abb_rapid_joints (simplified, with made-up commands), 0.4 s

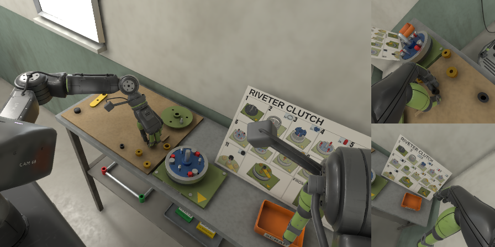R joints 6 124 38 98 -61 87 -152, 357 -339 382, 0 0 -100, 100 0 0, 96, tips 15 -12 123, 21 106 124, 4 106 125, -13 107 122, -28 104 102. L joints 90 52 -91 92 120 -66 -57, 473 177 25, 0 0 -100, 0 100 0, 16, tips 15 -31 124, 23 -62 126, 6 -62 125, -10 -40 66, -22 -39 60. Torso joints 322. Base. Camera 79 -305 736, 56 44 -70, 67 -74 7
T_ROB_R: MoveAbsJ [5.9,124.4,37.8,98.4,-61.0,87.4,-152.3], v10, fine, tool0;
T_ROB_R: g_MoveTo 96.0;
T_ROB_R: Set_thumb [14.9,-12.0,123.1];
T_ROB_R: Set_index [21.1,105.6,124.2];
T_ROB_R: Set_middle [3.9,106.3,125.3];
T_ROB_R: Set_ring [-12.5,106.7,121.6];
T_ROB_R: Set_little [-28.1,104.4,102.2];
T_ROB_L: MoveAbsJ [89.7,51.8,-91.3,92.2,119.8,-65.9,-56.5], v10, fine, tool0;
T_ROB_L: g_MoveTo 15.6;
T_ROB_L: Set_thumb [15.2,-31.3,124.5];
T_ROB_L: Set_index [23.3,-62.1,125.7];
T_ROB_L: Set_middle [6.1,-61.8,125.3];
T_ROB_L: Set_ring [-9.9,-40.1,65.8];
T_ROB_L: Set_little [-21.6,-38.7,59.7];
Set_torso [322.3];
Set_base [0.0,0.0,0.0];

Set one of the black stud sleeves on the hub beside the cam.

T_ROB_L: MoveAbsJ [89.8,51.8,-91.3,92.2,119.7,-66.0,-56.5], v10, fine, tool0;
T_ROB_L: g_MoveTo 0.0;
T_ROB_L: Set_thumb [15.2,-37.3,124.5];
T_ROB_L: Set_index [23.4,-54.3,125.8];
T_ROB_L: Set_middle [6.1,-56.7,125.2];
T_ROB_L: Set_ring [-9.9,-40.2,65.6];
T_ROB_L: Set_little [-21.3,-38.6,59.7];
Set_base [0.0,0.2,0.0];
